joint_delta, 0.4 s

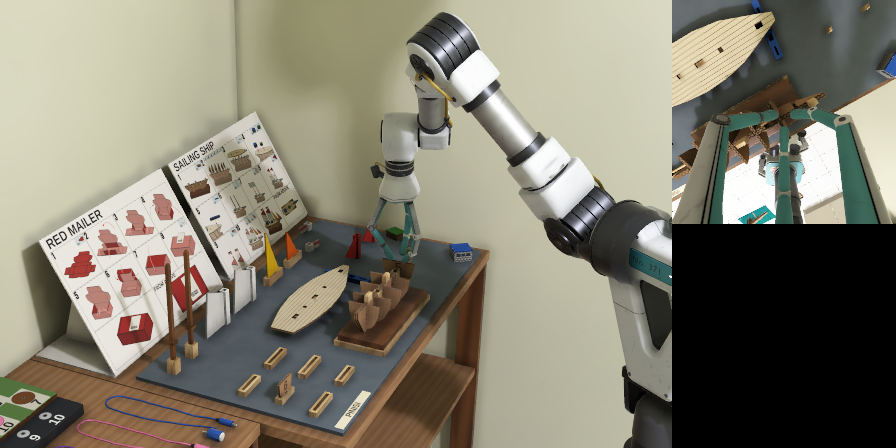R joints 152 25 89 124 48 38 -104, 89 -669 128, -8 -6 -99, -89 45 5, 22, tips 0 -17 199, 15 9 199, -14 9 199. Torso joints 307. Base. Camera 1321 961 1118, -50 -76 -41, -84 54 1

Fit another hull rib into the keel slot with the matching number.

R506521517503513470491501t500500500i501500500m499500501 B500500500
